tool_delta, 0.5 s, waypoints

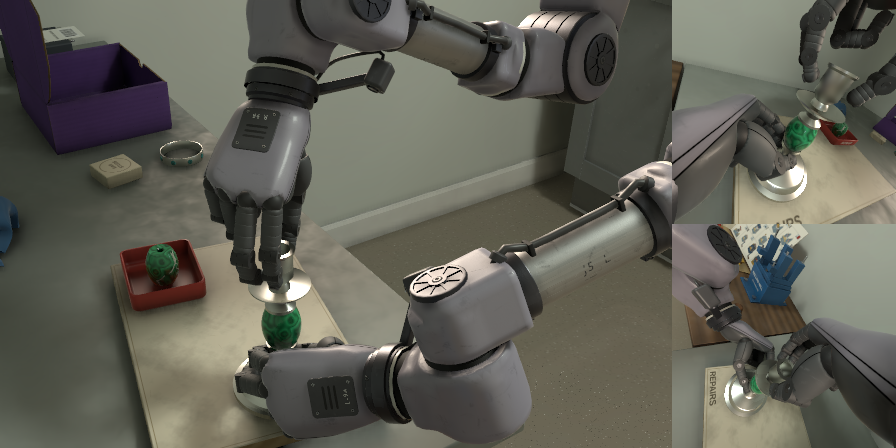R -52 394 584, 0 100 0, -31 0 -95, 33, tips 14 23 124, 23 72 125, 5 70 125, -12 41 59, -27 38 54. L -53 503 579, -32 50 80, 93 3 36, 16, tips 15 -30 124, 21 -58 125, 5 -64 126, -12 -43 56, -28 -40 51. Base. Camera 562, 0 52 85, 100 0 0

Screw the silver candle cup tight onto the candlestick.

R501500501500500461503t500498500i500501500m500502500r500499507l500499504 L497503502499500499485t504474490i499518492m500510497r500500500l500501501 B500500500
